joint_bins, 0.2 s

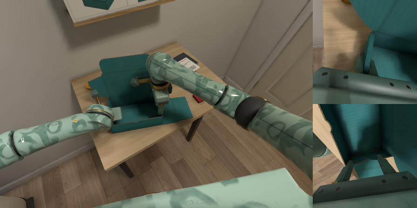R joints 50 16 -56 88 89 -125 5, 469 -87 78, 3 1 -100, 100 3 3, 69. L joints 53 31 -85 100 40 -85 106, 491 119 23, 58 1 -82, 2 -100 0, 9. Torso joints 390. Base. Head -10 55. Camera 115 -13 596, 56 -10 -82, -18 -98 0

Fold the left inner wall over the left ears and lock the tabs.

128 128 128 128 128 128 128 161 127 127 128 127 127 128 128 21 128 128 128 128 128 128
